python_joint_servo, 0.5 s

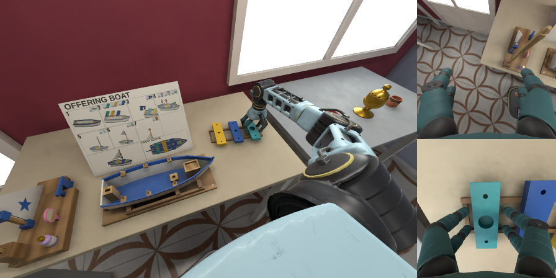R joints 28 63 -29 64 68 -82 -74, 447 -558 29, 0 0 -100, 45 89 0, 57, tips 19 -36 131, 19 36 131, -19 36 131, -19 -36 131. L joints 117 100 -86 123 -95 97 -70, 401 448 355, 44 13 -89, 3 -99 -13, 112, tips 19 66 131, 19 -66 131, -19 -66 131, -19 66 131. Torso joints 771. Base. Camera 115 -46 617, 52 -38 -76, -59 -81 0
right.servo_j([0.495, 1.102, -0.498, 1.122, 1.183, -1.437, -1.297])
right.gripper.move(0.057)
right.move_thumb(0.019, -0.036, 0.131)
right.move_index(0.019, 0.036, 0.131)
right.move_middle(-0.019, 0.036, 0.131)
right.move_ring(-0.019, -0.036, 0.131)
left.servo_j([2.036, 1.747, -1.493, 2.145, -1.653, 1.689, -1.216])
left.gripper.move(0.112)
left.move_thumb(0.019, 0.066, 0.131)
left.move_index(0.019, -0.066, 0.131)
left.move_middle(-0.019, -0.066, 0.131)
left.move_ring(-0.019, 0.066, 0.131)
torso.move(0.771)
base.move(0.000, 0.000, 0.000)

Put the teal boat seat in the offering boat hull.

right.servo_j([0.494, 1.093, -0.501, 1.112, 1.176, -1.426, -1.299])
right.gripper.move(0.027)
right.move_thumb(0.019, -0.026, 0.131)
right.move_index(0.019, 0.026, 0.131)
right.move_middle(-0.019, 0.026, 0.131)
right.move_ring(-0.019, -0.026, 0.131)
